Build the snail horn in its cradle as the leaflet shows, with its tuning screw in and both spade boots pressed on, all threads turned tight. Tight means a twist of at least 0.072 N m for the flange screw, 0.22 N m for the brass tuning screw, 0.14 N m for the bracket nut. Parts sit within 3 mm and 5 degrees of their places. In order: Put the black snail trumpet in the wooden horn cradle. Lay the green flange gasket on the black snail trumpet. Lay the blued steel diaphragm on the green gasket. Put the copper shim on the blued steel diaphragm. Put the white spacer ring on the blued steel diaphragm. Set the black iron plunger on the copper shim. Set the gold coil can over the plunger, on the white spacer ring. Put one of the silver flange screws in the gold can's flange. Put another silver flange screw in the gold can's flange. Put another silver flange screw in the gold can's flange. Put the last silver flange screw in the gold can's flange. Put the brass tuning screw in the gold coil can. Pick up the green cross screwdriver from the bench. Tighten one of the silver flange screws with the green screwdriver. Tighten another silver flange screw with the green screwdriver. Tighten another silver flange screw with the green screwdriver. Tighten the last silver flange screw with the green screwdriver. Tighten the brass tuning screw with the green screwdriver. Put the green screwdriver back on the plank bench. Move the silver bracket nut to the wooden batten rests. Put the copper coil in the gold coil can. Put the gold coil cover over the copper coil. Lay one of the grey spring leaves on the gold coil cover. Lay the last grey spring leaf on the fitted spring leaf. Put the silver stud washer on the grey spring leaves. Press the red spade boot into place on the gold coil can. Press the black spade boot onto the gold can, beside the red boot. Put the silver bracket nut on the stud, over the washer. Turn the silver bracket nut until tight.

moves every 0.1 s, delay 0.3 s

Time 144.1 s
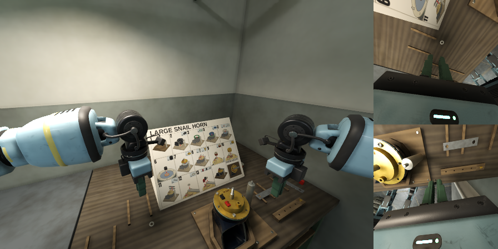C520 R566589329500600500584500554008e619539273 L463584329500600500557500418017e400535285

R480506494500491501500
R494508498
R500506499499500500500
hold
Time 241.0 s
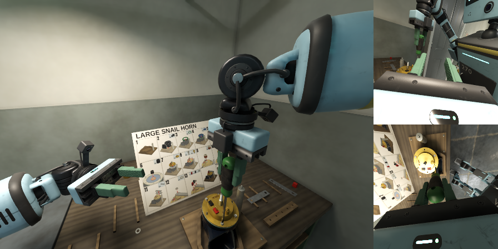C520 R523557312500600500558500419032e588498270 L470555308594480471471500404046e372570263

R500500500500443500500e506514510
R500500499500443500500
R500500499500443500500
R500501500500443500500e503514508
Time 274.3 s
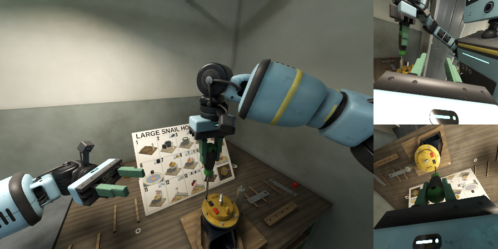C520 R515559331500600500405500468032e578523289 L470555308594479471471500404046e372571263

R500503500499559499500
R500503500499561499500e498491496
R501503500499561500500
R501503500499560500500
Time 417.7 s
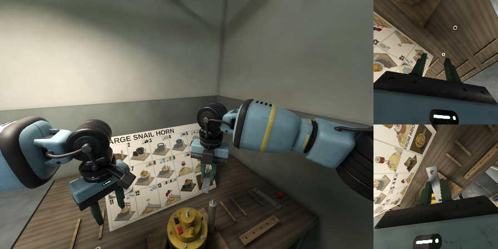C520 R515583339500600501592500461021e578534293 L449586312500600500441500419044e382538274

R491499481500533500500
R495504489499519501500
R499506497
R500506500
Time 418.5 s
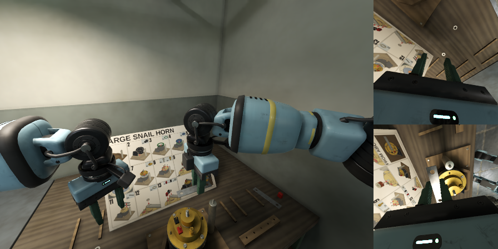C520 R507582327500600500540500408021e576527291 L449586312500600500441500419044e382538274

R504501491500499500500
R507501482500498500500
R509500477500497500500
R509500478500496500500
R506502487
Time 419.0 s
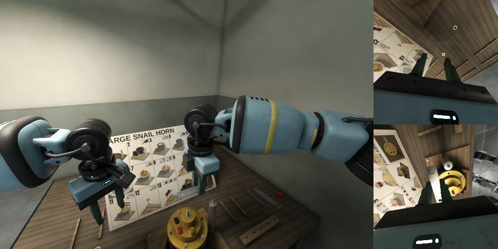C520 R509582325500600500540500409021e579527290 L449586312500600500441500419044e383538274

R502504496
hold
hold
hold
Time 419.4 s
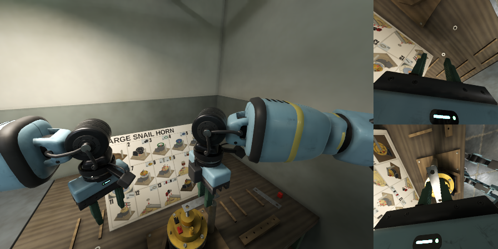C520 R512582318500600500544501410021e583526289 L449586312500600500441500419044e382538274

hold
R500501500
hold
R500502500
R500502500
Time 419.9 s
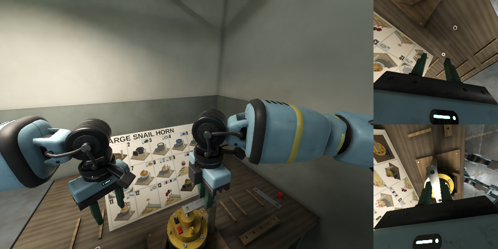C520 R512583317500600500544500410021e583527289 L449586312500600500441500419044e382538274

R500503499
R499503499
R499503500
R500503500
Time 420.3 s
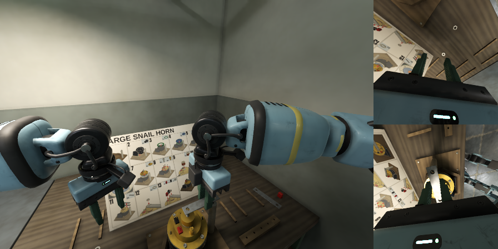C520 R512584317500600500544500410021e583527289 L449586312500600500441500419044e382538274

R500503500
R500503500
R500503500
R500504500
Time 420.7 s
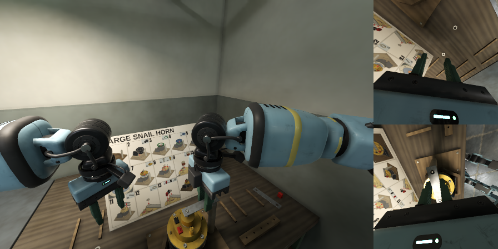C520 R511585317500600500544500410021e583528290 L449586312500600500441500419044e382538274

R500506500
R500506500
R500505500
R500504500
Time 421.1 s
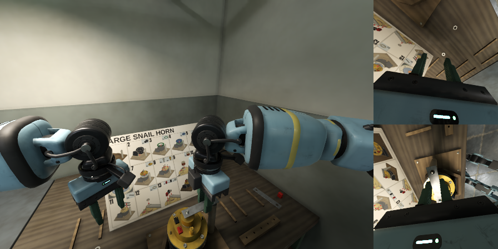C520 R511587317500600500544500410021e583528290 L449586312500600500441500419044e382538274

R500503500
hold
R500502500500500500500
R500500500
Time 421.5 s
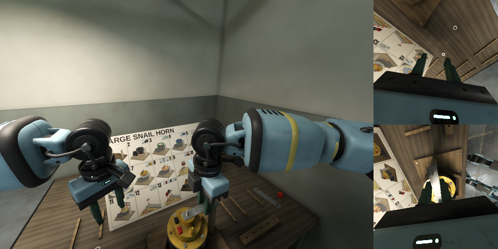C520 R511589317500600500544500410021e583529290 L449586312500600500441500419044e382538274

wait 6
R500500500500500500510
R500500500500500500509
hold
hold
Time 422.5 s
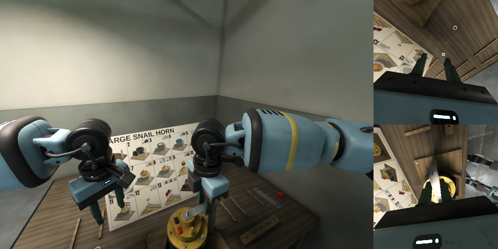C520 R511589317500600500544500410021e583529290 L449586312500600500441500419044e382538274

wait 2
R501490501500499500500
R505480503500496500506
R521477511500486500500
R539480520500475500500
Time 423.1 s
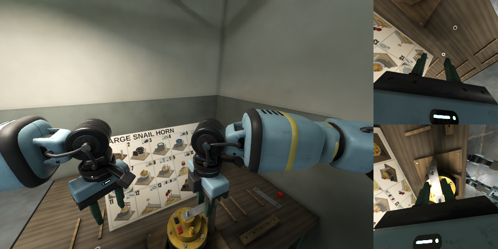C520 R511588317500600500544500410030e583529290 L449586312500600500441500419044e382538274

R552486527500470500500
R556493529500469500500
R556499529500469500500
R556503529500469500500
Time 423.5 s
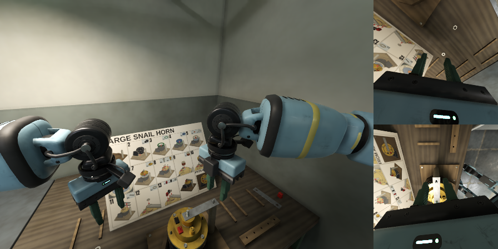C520 R526579325500600500570500429036e593529287 L449586312500600500441500419044e382538274

R555506529501469500500e520509492
R555511530501468499500
R553516528501468499500
R552523527500468499500
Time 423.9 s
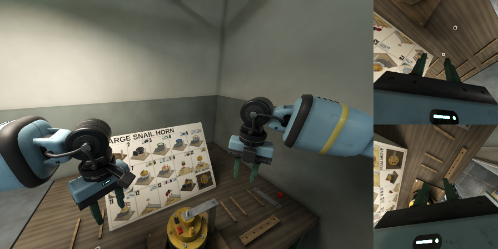C520 R547579336499600500592501462036e602533284 L449586312500600500441500419044e382538274

R547532525500469500500
R540541522501469500500
R529545515501471499500
R518545510501474499500
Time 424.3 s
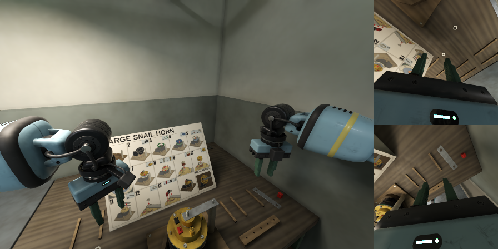C520 R570587349499600499600501508036e608539282 L449586312500600500441500419044e382538274

R508537505501480500500
R502526502500487500500
R500513501500493500500
hold
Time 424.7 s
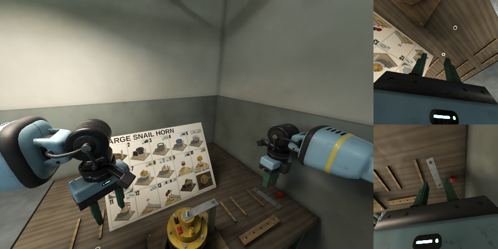C520 R581606354500600499588500547036e609548282 L449586312500600500441500419044e382538274

hold
hold
hold
R499513497501501499500 Le501504501
R498524495
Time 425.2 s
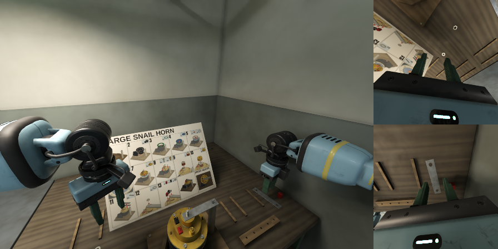C520 R582611355500600499584501554036e609552283 L449586312500600500441500419044e382538274

R498522495
R499510500
R500509499
R500505500
R500502500
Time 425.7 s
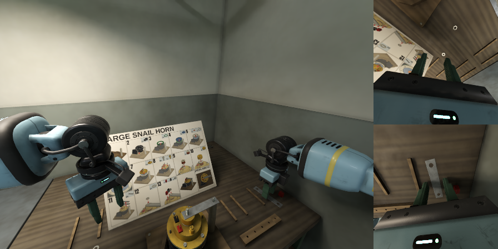C520 R581616353500600501584499554036e610554281 L449583311500600500441500419044e382537273

R500502500500500500479
hold
hold
hold
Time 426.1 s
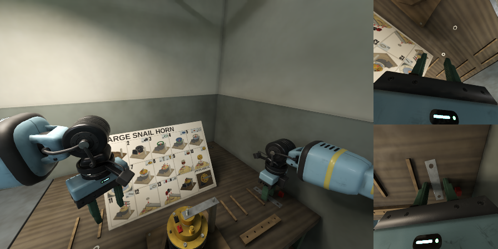C520 R581618353500600500584500554036e610555282 L449584312500600500441500419044e382537274

hold
R501502501500500500492
hold
hold
R500492500500502500500
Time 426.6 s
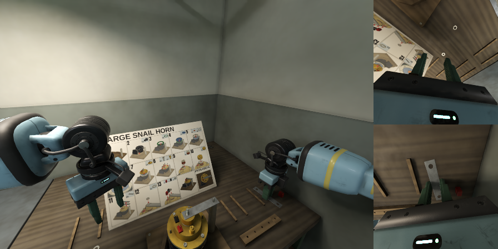C520 R581618353500600500584500554021e610555282 L449584312500600500441500419044e383537274

R498479501500506500500
R485463503500516500500
R469455504500526500500
R454457504499532500500
R446464502499534500500
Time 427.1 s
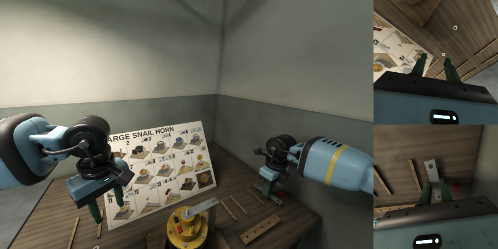C520 R580612353500600500588500548021e610553281 L449584311500600500441500419044e382537273

R441471497500534500500e469481514
R439474492500534500500e470482511
R439477486500534500500e470483509
R439479481500534501500
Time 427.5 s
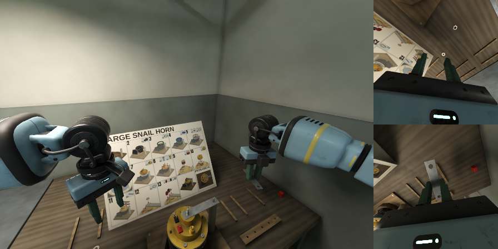C520 R560595354500600500600500502021e600545287 L449584311500600500441500419044e383537273

R441483476499534501500
R443483471499534500500
R446484466500534500500
R450485462500533500500
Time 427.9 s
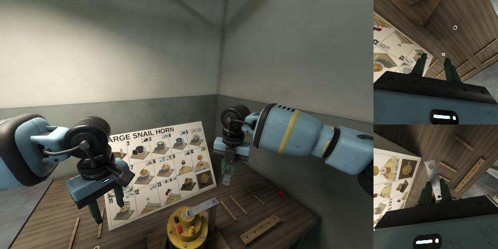C520 R533585347500600500589500454021e588538291 L449584312500600500441500419044e383537274

R459489464499530501500
R469495468499524501500
R483502481500514501500
R495506494500505500500
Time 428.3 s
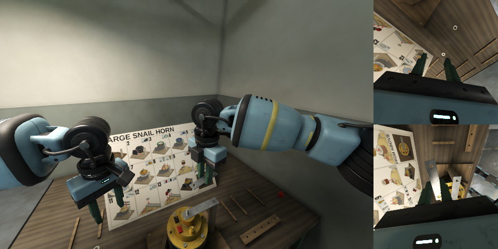C520 R509578330501600500552500415021e575531292 L449584312500600500441500419044e383537274

R500506501
hold
R500500500
hold
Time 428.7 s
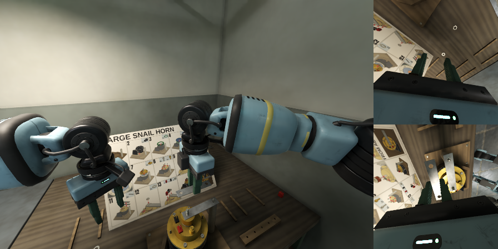C520 R504580325500600500541500409021e574530292 L449584312500600500441500419044e382537274

hold
hold
R505501491
R509501481500499500500
R510501477500498500500
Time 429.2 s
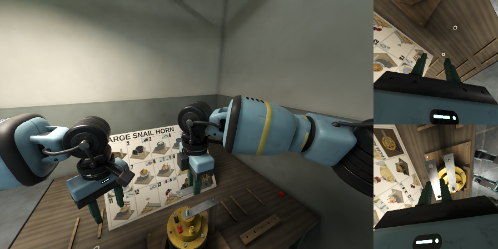C520 R504580325500600500541500409021e574530292 L449584312500600500441500419044e382537274

R509501478500498500500
R505502487499498500500
R502502496
R500502500
